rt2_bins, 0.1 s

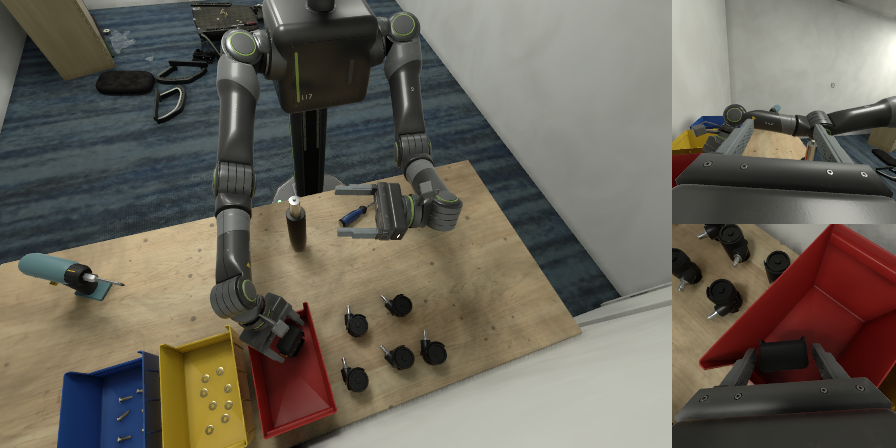R 786 -285 86, 36 36 -86, 71 -70 0, 80. L 622 -120 331, -26 -97 3, -97 26 0, 86. Camera 908 -259 841, -45 20 -87, 30 95 6

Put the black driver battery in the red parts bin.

0 128 128 128 128 128 128 70 128 128 128 128 128 128 56
